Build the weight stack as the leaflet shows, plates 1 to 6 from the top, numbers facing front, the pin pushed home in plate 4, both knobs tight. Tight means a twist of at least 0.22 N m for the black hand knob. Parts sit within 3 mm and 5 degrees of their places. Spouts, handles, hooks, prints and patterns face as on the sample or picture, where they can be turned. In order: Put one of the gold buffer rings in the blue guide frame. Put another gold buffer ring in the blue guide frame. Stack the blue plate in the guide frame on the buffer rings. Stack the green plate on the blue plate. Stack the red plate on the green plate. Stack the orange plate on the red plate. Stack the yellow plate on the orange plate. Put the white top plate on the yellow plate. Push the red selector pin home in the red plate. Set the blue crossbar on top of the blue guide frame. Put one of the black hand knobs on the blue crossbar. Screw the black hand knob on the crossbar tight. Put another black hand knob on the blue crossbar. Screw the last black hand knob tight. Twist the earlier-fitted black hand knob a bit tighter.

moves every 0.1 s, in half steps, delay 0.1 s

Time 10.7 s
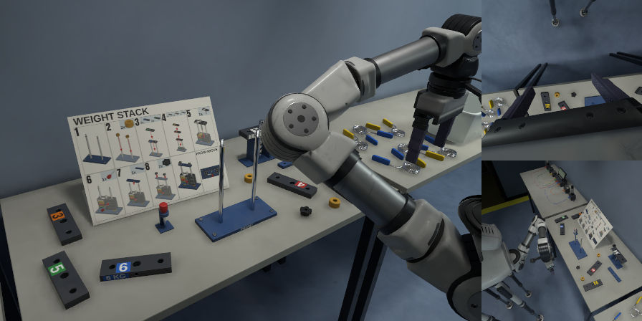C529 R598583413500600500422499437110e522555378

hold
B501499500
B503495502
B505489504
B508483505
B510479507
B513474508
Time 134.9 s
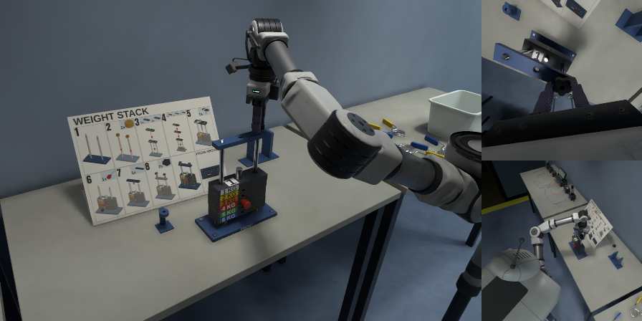C529 R515595461499600500538500592033e542563379

R499506498498622501500e496512500
R499506498498622501500e497508499
R501506497498622501500e501502497
R501506497499622503500e501502497
R501506497499622503500e502496496
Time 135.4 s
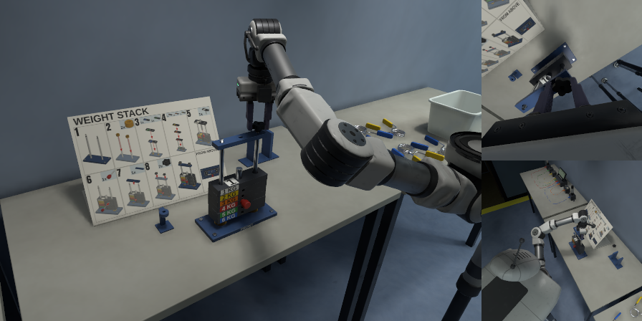C529 R515595461501600501600499508033e541566380

R501506497498622501500
R501506497498622501500e501500497
R501506497499622503500e501500497
R500506496499622503500e504492495
R500506496499622503500
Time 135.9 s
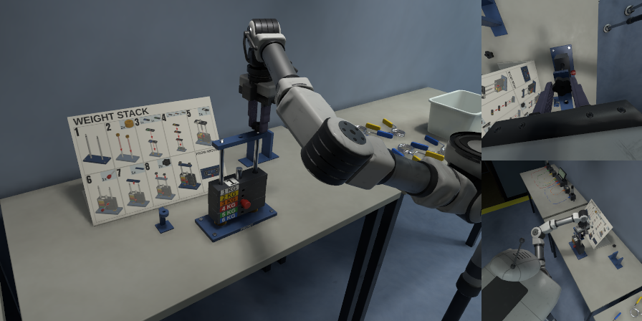C529 R515595462501600501553500415033e541566381

R500506496499622503500e501500497
R500506496498622501500e501500497
R500506496498622501500
R500506496498616501500e501502497
R499504494498588501500
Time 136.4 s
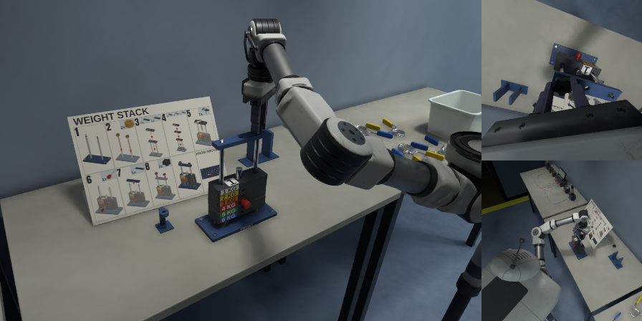C529 R516595462501600500448501415033e540567381

R499504494499554503500
R497504495498526501500
hold
R498504497498502501500
hold
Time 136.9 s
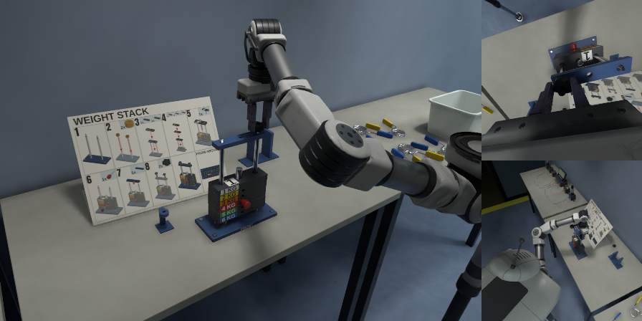C529 R516595462501600500416501446033e540568381

R497504495498500501517
hold
hold
hold
R503500501500498500500
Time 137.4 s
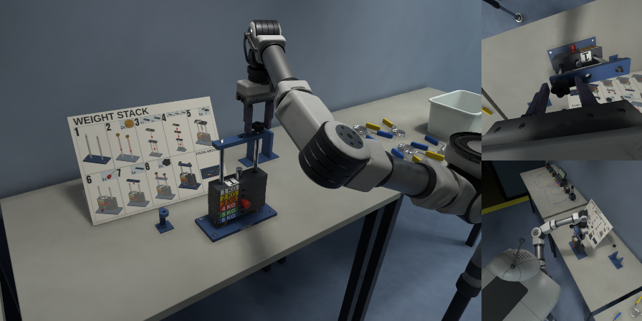C529 R515595461501600500415500447050e540568381

R501498502500482500500
R500496500500460500500
R499496498500426500500e513470495
R500498500500396500500
R500500500500382500500
